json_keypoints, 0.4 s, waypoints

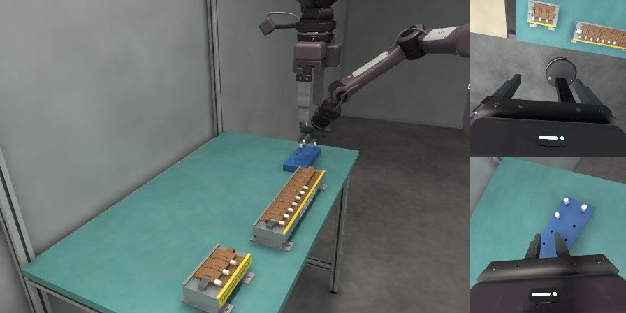R 620 -479 111, 52 -37 -77, -80 -54 -28, 27. L 438 265 481, 0 0 -100, 0 -100 0, 110. Base. Camera 293 945 684, 38 -83 -41, -92 -40 -3
{"right": {"points": [557.8, -435.4, 203.3, 639.1, -466.8, 117.5, 601.5, -492.1, 104.2]}, "left": {"points": [438.2, 264.7, 601.2, 438.0, 199.7, 481.2, 438.0, 329.7, 481.2]}, "base": [0.0, 0.0, 0.000]}

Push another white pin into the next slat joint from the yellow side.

{"right": {"points": [573.7, -488.7, 175.3, 655.2, -521.1, 90.1, 626.4, -558.5, 89.8]}, "left": {"points": [438.1, 264.1, 601.3, 437.8, 199.1, 481.3, 437.8, 329.1, 481.3]}}
